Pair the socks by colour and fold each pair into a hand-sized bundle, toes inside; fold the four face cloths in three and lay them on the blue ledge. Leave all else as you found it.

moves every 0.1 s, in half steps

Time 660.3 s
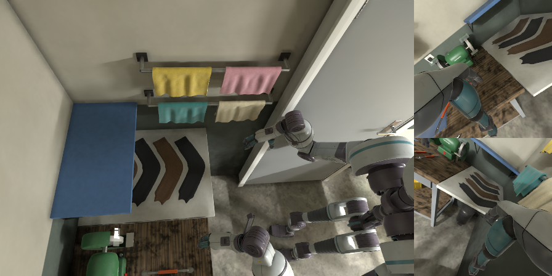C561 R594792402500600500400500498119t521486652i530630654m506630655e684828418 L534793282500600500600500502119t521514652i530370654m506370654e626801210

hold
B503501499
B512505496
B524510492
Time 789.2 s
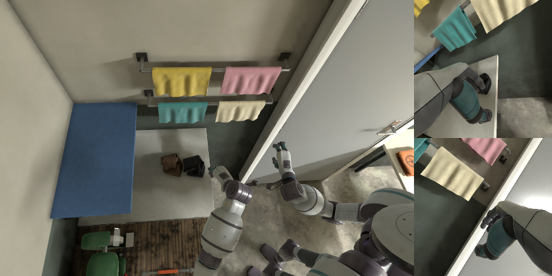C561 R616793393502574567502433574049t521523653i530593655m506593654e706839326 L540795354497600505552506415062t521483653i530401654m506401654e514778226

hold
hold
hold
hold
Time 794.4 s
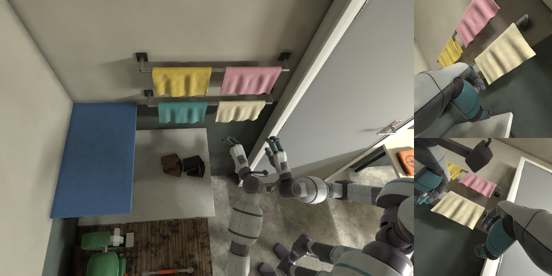C561 R604784400472536589490407534049t521523653i530593655m506593654e729832358 L550781396465566566532575442050t521477653i530407655m506407655e558803236

R490500516517490507500 L500504522529500515500e560560506
R491500518519490507500 L499504520529500515500e572566508
R493502517519492505500 L501504516529502515500e587574514
R493500519517492505500 L500504514527502516500
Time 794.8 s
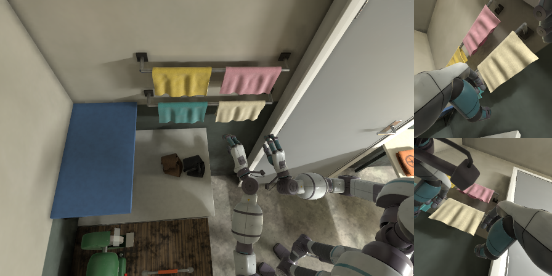C561 R601784404465521591493402519049t521523653i530593655m506593654e733829364 L549780401459545579521589460050t521477653i530407655m506407655e572816238

R495502517515492506500 L499508508525500514500
R494500515513494504500 L499506506522500511500
R498504511511496502500 L500506502517500507500
R499500508509496503500 L498504500511500506500
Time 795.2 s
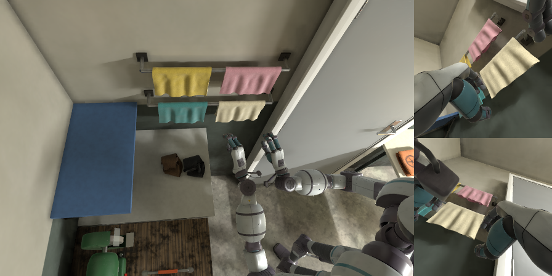C561 R600784407460511591496401510049t521523653i530593655m506593654e736826369 L549780403456529585514596474050t521477653i530407655m506407655e593829243

R499500504 L498504498507500505500
hold
hold
hold
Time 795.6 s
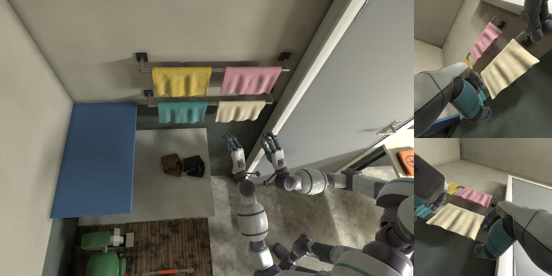C561 R600784408459509591496400508049t521523653i530593655m506593654e736825370 L549781403456526586511597477050t521477653i530407655m506407655e600833246

R499500504502500502500 L499498504504500501500
R497502509505500503500 L499500508507500503500
R498504511507498503500 L500502512509500505500
R496502511507498503500 L498504511509500505500
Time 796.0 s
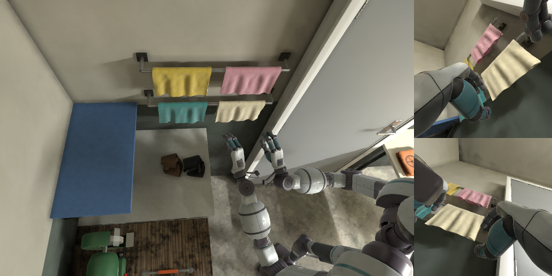C561 R599784409458505591498400505049t521523653i530593655m506593654e736825371 L549780404456521587509598481050t521477653i530407655m506407655e614836254

R496502511509498503500 L499506508509500505500
R495502509509498505500 L497508507511500504500
R492504513511498506500 L494508513515500506500
R489506520513498508500 L493510519520500509500e589470599
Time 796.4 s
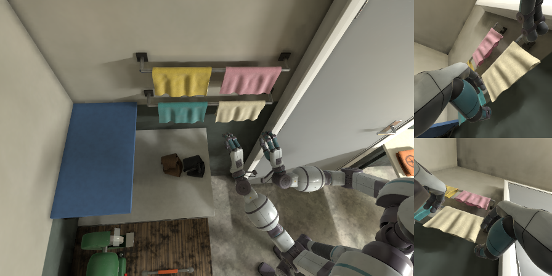C561 R598784411457498590501400498049t521523653i530593655m506593654e736824373 L548782406456512589505599489050t521477653i530407655m506407655e642836274

R488506524518498509500 L492508524524500510500e555468584
R486506527520496509500 L490512524524500510500e523470567
R486506527520496509500 L490510526526500512500e499474555
R486504527520496509500 L490508526526500512500e479478546
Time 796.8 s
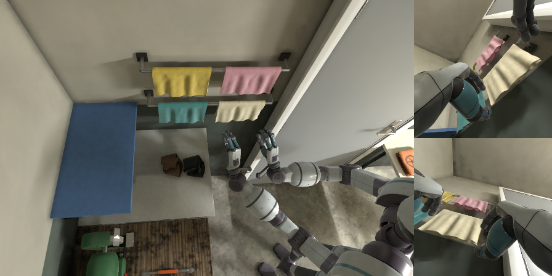C561 R596784416456484588507401486049t521523653i530593655m506593654e732821378 L547783411456495590498600504050t521477653i530407655m506407655e648830289

R486508527518498509500 L490512526524502512500e466482538
R487504529520498509500 L490510526524502512500e453482532
R487504529520496509500 L490508526526500512500e442478530
R487506529520496509500 L490510526526500512500e436476529
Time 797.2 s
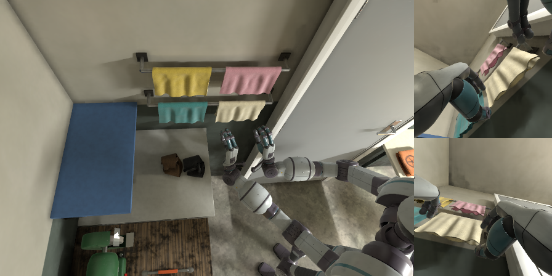C561 R593785422456467583515406471050t521523653i530593655m506593654e727818383 L545784416458471586488596526050t521477653i530407655m506407655e639825296

R486506525518498509500 L492510524522502511500e433476525
R488506522513498508500 L491510520518502509500e435478521
R491502518511498506500 L492504515513502508500e444480517
R494502511509498505500 L496504513511500506500e456484514
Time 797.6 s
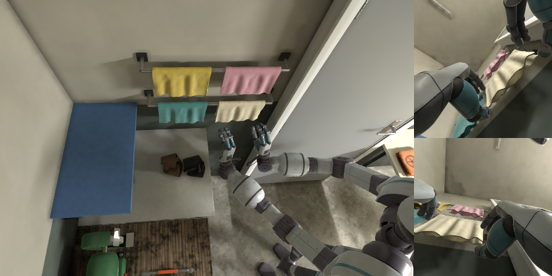C561 R590785427457455578522411461050t521523653i530593655m506593654e721816386 L543785420462456581481590540050t521477653i530407655m506407655e626820301

R497500507 L497502509
hold
L500498500
hold
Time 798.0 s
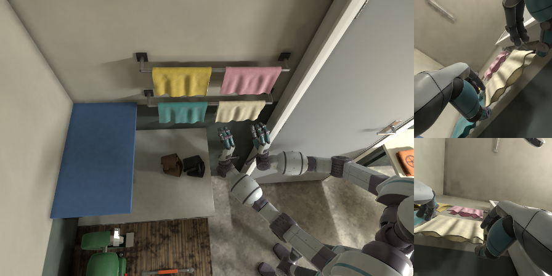C561 R590785427457453577523412459050t521523653i530593655m506593654e719815386 L543785422462453580480588542050t521477653i530407655m506407655e623819303

hold
hold
R499500504 L499498504
R497498509 L496496511e480492501
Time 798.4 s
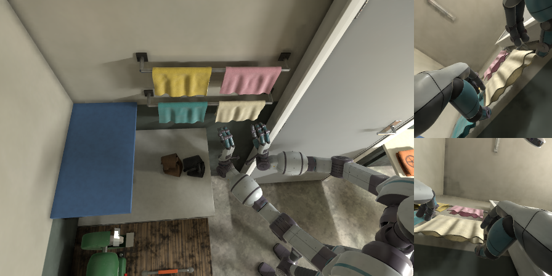C561 R590785428457453577523412459050t521523653i530593655m506593654e719815387 L543785422462453580480589542050t521477653i530407655m506407655e623819303

R496492511 L493492517e472488505
R494490513 L489492520e471486507
R494488515 L492490524e469486509
R495482517 L492484526e467486508
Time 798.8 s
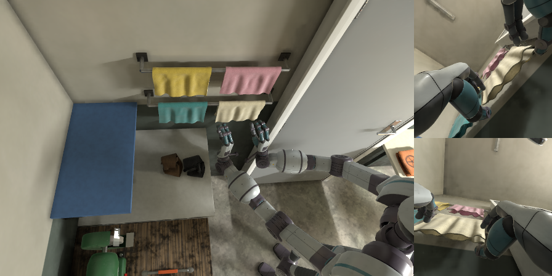C561 R589783431457453577523412459050t521523653i530593655m506593654e718814388 L541783427462453580480588542050t521477653i530407655m506407655e617816304

R496478515 L491480522e471486507
R496480511 L491482518e477490506
R497476509 L494478513e484494503
R499476506 L495476509e488498500
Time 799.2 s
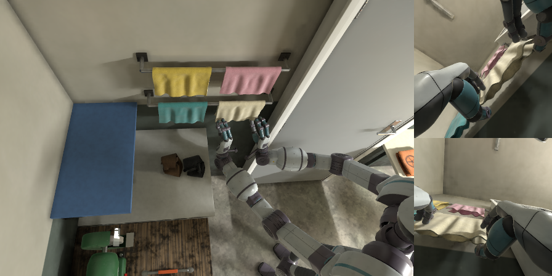C561 R588779433457453577523412459050t521523653i530593655m506593654e718813389 L540779430462453580480588542050t521477653i530407655m506407655e612814305

R501476504 L499478504e489500496
R500478502 L498478500e489502494
R500480500 L500480500e488502492
R500488500 L500488500e491502493
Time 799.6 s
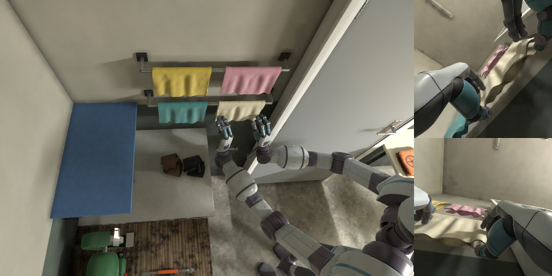C561 R588774434457453577523412459050t521523653i530593655m506593654e718811391 L539774431462454580480589542050t521477653i530407655m506407655e610814304

R500494500 Le493502497
hold
hold
hold
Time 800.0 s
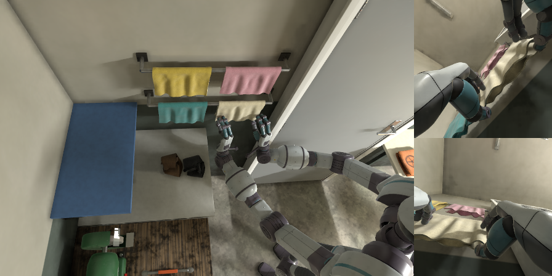C561 R588773434457453577523412459050t521523653i530593655m506593654e718811391 L539774431462453580480589542050t521477653i530407655m506407655e609814303

hold
hold
hold
Rt500506500i500496500m500496500 Lt500497500i500504500m500504500
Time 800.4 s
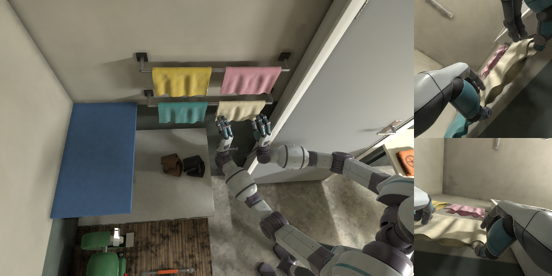C561 R588773434457453577523412459049t521523653i530593655m506593654e718811391 L539774430462453580480588542049t521477653i530407655m506407655e609814303

Rt500507500i500494500m500495500 Lt500495500i500505500m500506500
Rt500506500i500494500m500495500 Li500505500m500506500e491500495
Rt500505500i500494500m500495500 Lt500496500i500505500m500506500
Rt500504500i500494500m500495500 Lt500497500i500505500m500506500
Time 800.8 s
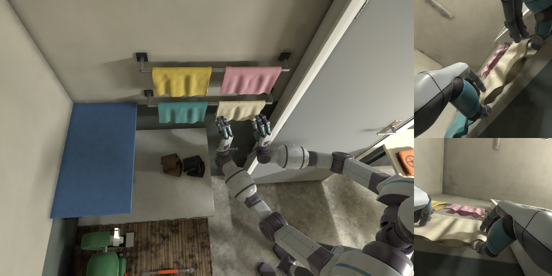C561 R588773434457453577523412459034t522531653i530585655m506586654e718811391 L539774430462453580480588542037t522472653i530414655m506415655e608814302

Rt500504500i500494500m500495500 Lt500497500i500505500m500506500
Rt500504500i500494500m500495500 Lt500496500i500506500m500506500
Rt500504500i500494500m500495500 Lt500496500i500506500m500506500
Rt500505500i500494500m500495500 Lt500496500i500506500m500506500
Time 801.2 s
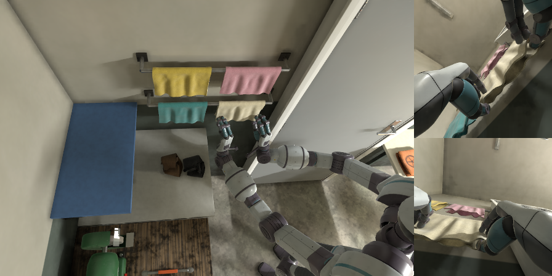C561 R588773434457453577523412459022t522536654i529577655m506579655e718811391 L539774431462453580480589542025t522468653i530421655m506423655e608814302

Rt500505500i500494500m500495500 Lt500496500i500506500m500506500
Rt500505500i500494500m500495500 Lt499496500i500506500m500506500
Rt500505500i500494500m500495500 Lt499495500i500506500m500506500
Rt500505500i500493500m500495500 Lt500495500i500506500m500506500
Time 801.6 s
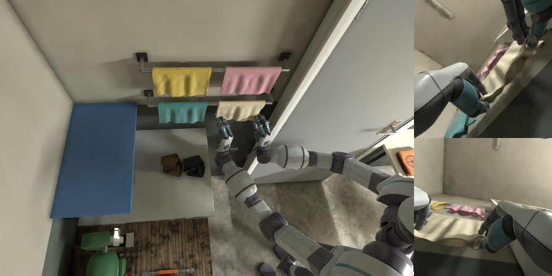C561 R588773434457453577523412459009t522542654i529569655m506573655e718811391 L539774430462453580480588542012t521462653i530429655m506431655e608814302

Rt499505500i500493500m500495500 Lt500495500i500506499m500506499
Rt499505500i500493499m500495500 Lt500495500i500507499m500506499
Rt500506500i500494499m500494500 Lt500495500i500506500m500506500
Rt500507499m500494499 Lt500494500i500505500
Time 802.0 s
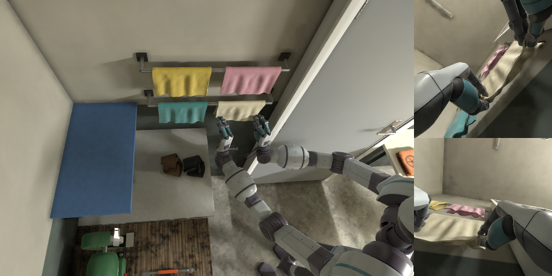C561 R588773434457453577523412459001t521545655i530565656m506566655e718811391 L539774430462453580480588542005t521460654i530433656m506437655e608814302

Rt500503499i500496499m500494500 Lt500496499m500501499
Rt500507498i500494498m500499499 Lt502485496i499511496m500505497
Rt501517495i499488496m500498498 Lt503474492i498518493m501509496
Rt503526491i499482493m501495497 Lt504468488i498522491m501511495
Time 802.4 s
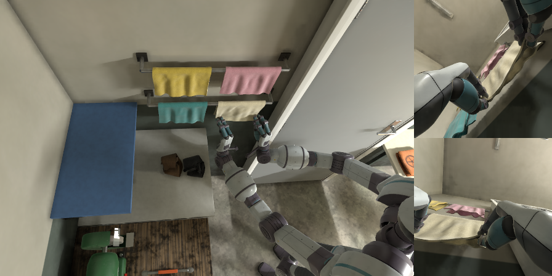C561 R588773434457453577523412459000t521546654i530565656m506563654e718811391 L539774430462453580480588542000t520457654i529437655m506439655e608814302

Rt504532487i499477490m501492496
hold
R500500498 Li495517492e491502497
L500498500
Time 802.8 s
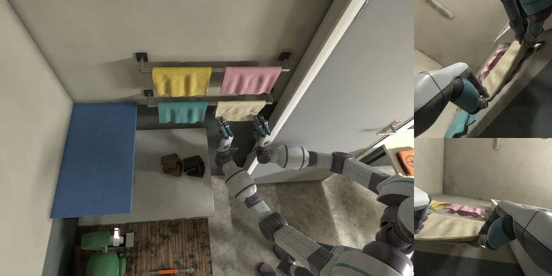C561 R588773433457453577523412459000t520547654i527565655m506562653e718811391 L539774431462453580480588542000t518455653i529437655m505439655e607814302

Rt505531488 Lt505471489e487500492
hold
Le485500492
R500502498 L500502500
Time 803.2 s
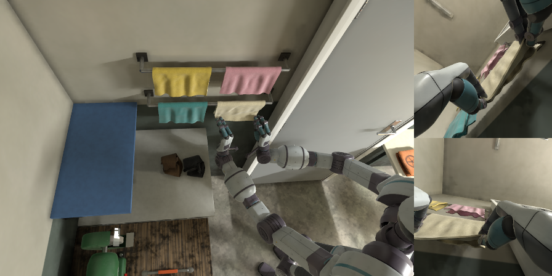C561 R588773433457453577523412459000t520547654i527565655m506562653e718811391 L539774430462454580480589542000t516455653i526437655m505439655e605814301

Le485500494
hold
Le485498494
R500502498
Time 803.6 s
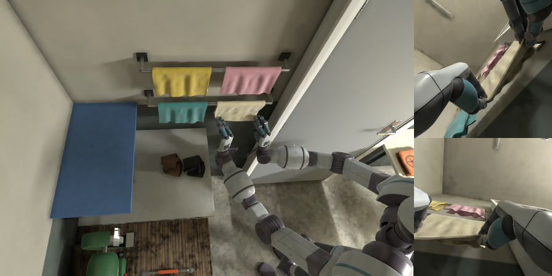C561 R588773433457453577523412459000t520547654i527565655m506562653e718811391 L539774430462453580480589542000t516455653i526437655m505439655e603814299

R500500498 Le485498494
L500498500
Le485498494
hold
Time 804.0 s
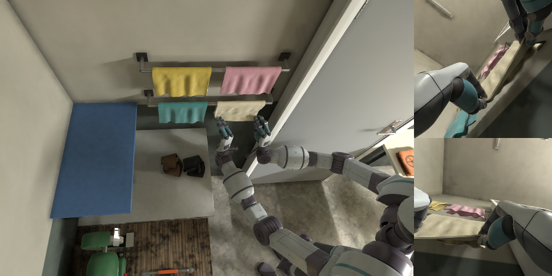C561 R588773433457453577523412459000t520547654i527565655m506562653e718812391 L539773430462453580480588542000t516455653i526437655m505439655e600814298

R500500498 Le485498494
hold
hold
hold
hold
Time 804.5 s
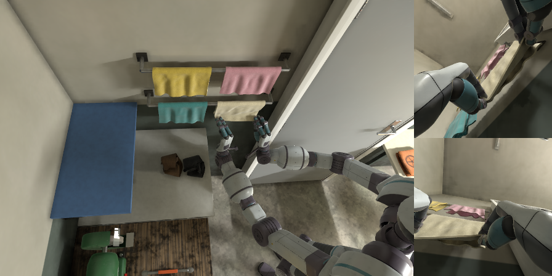C561 R588773433457453577523412459000t520547654i527565655m506562653e718812391 L539773430462453580480588542000t516455653i526437655m505439655e598813297

hold
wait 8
R501496494 L501496492
R502492488 L501492484e488508478
R500486478 L502486475e480512465
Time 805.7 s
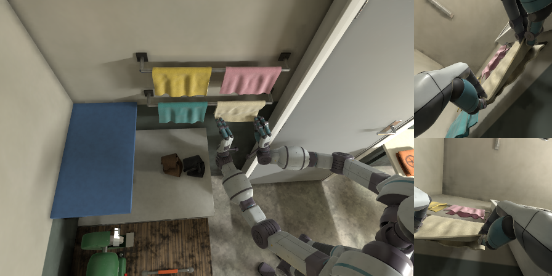C561 R588772431457453577523412459000t520547654i527565655m506562653e719812390 L539772428462454580480589542000t516455653i526437655m505439655e598814295

R499482472 L503480469e484516462
R501478467 L504478463e495522458
R502472465 L504474461e499524458
R500468465500500500500 L502466461e497522460
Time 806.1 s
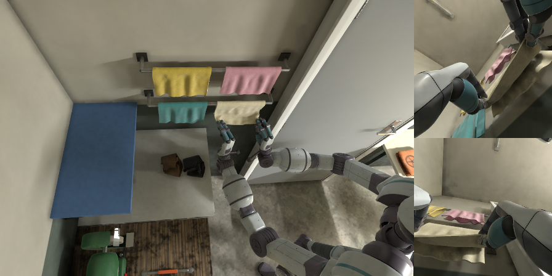C561 R588767424457453577523412459000t520547654i527565655m506562653e720812390 L540767421462454580480589542000t516455653i526437655m505439655e596819286

R499468468498500498500 L500466464498502500500e497520460
R497462470495500497500 L501462467494502499500e497518460
R497458470493498495500 L499460468491502497500e497514458
R499460472491498495500 L499462470491502495500e497514460
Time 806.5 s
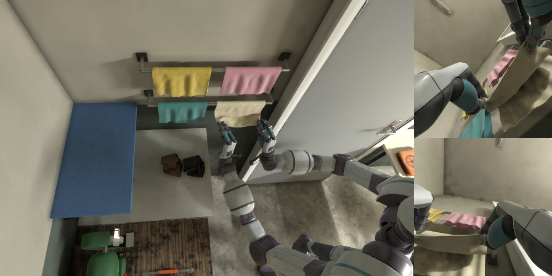C561 R587759418455458579520409463000t520547654i527565655m506562653e721813389 L540759414462459583482591537000t516455653i526437655m505439655e596823277

R500458474491498495500 L497458470491502495500e494512463
R496456474491500495500 L497454472491502495500e492508467
R494454475491500495500 L493452473491502497500
R494452477491498495500 L494452475491502497500
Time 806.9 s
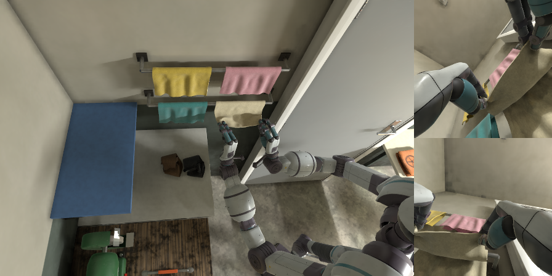C561 R586750412454465582517406470000t520547654i527565655m506562653e720814387 L539750408462466586486594531000t516455653i526437655m505439655e594824270

R495452481493498495500 L492452479491502495500
R495454485493498495500 L493454483493500495500
R496460487493500497500 L494458487495500497500
R496470490495500497500 L495470493496502499500
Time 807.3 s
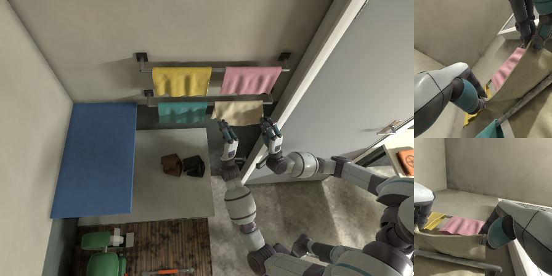C561 R585741409452471583515404475000t520547654i527565655m506562653e717815386 L538741405462471588489596527000t516455653i526437655m505439655e592825267

R495478495 L495476495496502499500
R498488498 L497488496
R500496500498500500500
hold
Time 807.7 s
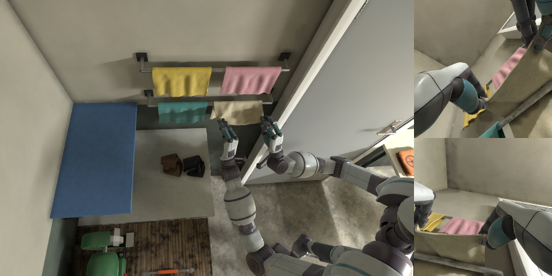C561 R585739409452472583514404476000t520547654i527565655m506562653e716815386 L537739404462473589489596525000t516455653i526437655m505439655e591824266

hold
hold
hold
hold
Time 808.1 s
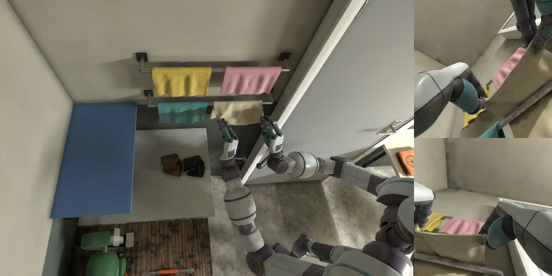C561 R585739409452472583514404476000t520547654i527565655m506562653e716816386 L537739404462473588489596525000t516455653i526437655m505439655e591824266

hold
hold
hold
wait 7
R497494496498500498500e497496507 L497492496498500498500
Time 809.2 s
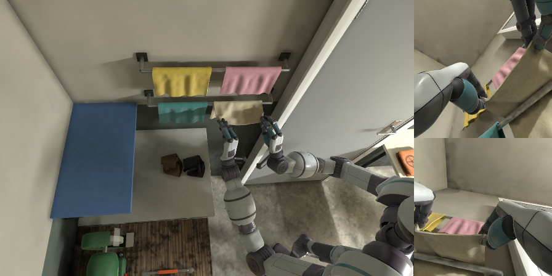C561 R585739409452472583514404476000t520547654i527565655m506562653e716815386 L537739404462473588489596525000t516455653i526437655m505439655e591824266

R497484494495498497500e493498505 L495482495496500499500
R496472490493498497500e486500498 L494472491493500497500
R494466487491500495500 L494464489491502495500
R493454485489500494500 L491452485487502496500
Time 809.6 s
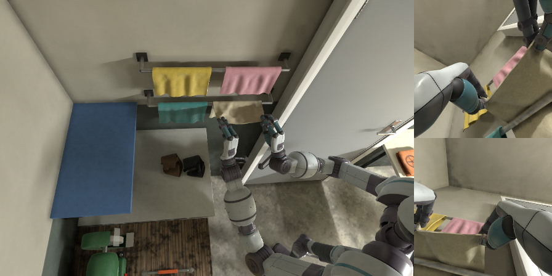C561 R583733407451479584511402482000t520547654i527565655m506562653e713815386 L536732403462479590492598520000t516455653i526437655m505439655e590823266

R491448483487500492500 L489446482485502494500
R491446483487498492500 L489444482485502494500
R491446483487498492500e453494498 L491444483487502494500
R489444486487498492500 L491442483487502494500
